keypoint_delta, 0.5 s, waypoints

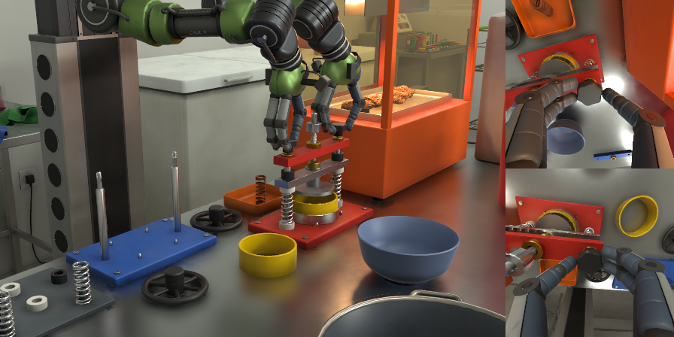R 65 291 1149, 0 100 -1, -50 -1 -86, 34, tips 0 -26 145, 12 24 146, -12 25 146. L 179 291 1276, 0 100 0, 87 0 49, 32, tips 0 26 145, 12 -24 147, -12 -24 146. Base. Camera 488, 0 29 96, 100 0 0

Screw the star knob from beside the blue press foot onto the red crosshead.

R501499500483500486516501516t500513496i500489497m500490497 L500500499479499497521499506t500485495i500512497m500512497 B501500500
